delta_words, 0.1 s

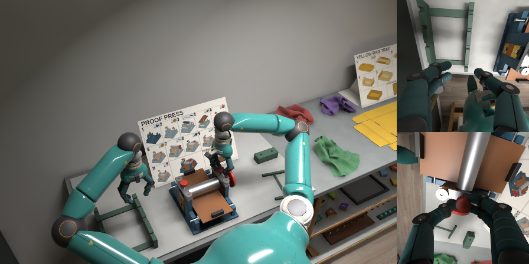R 85 997 1009, 0 100 1, -69 -1 72, 20, tips 0 -19 145, 12 17 146, -12 17 146. L -215 955 838, 0 100 -1, 90 0 44, 42, tips 0 30 145, 12 -29 147, -12 -29 147. Base. Camera 1177, 0 63 78, 100 0 0

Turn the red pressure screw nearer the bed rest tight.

R left 2 near 1 cw 30 close 14t500522490i500483493m500484494 L down 1i500500500m500500500 B500500500
